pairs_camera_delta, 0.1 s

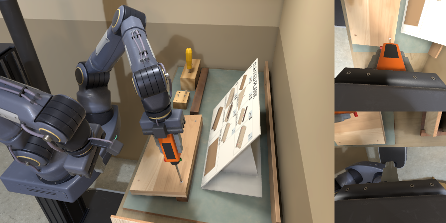R -167 137 714, 12 56 82, -20 82 -53, 0. L 11 104 825, 24 79 57, 95 -7 -30, 42. Base. Camera 798, -6 -79 -61

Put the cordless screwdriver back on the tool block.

R: position x=+1 y=+1 z=+0 rotation rx=+0.0 ry=-0.1 rz=+0.1 grip=+1 | L: position x=+2 y=+3 z=+3 rotation rx=+0.7 ry=+0.6 rz=+1.2 grip=-10 | base forward=+0 left=+0 turn_left=+0.0
